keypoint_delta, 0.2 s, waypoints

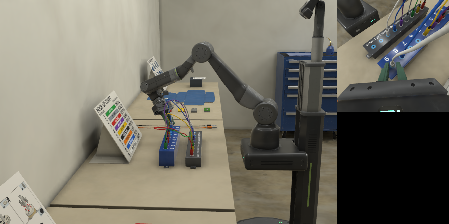R 0 590 2043, 45 77 -46, -72 -1 -70, 20. Base. Camera 1487, -1 25 97, 100 2 0

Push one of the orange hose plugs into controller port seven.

R489487510500500502500501502 B500500500
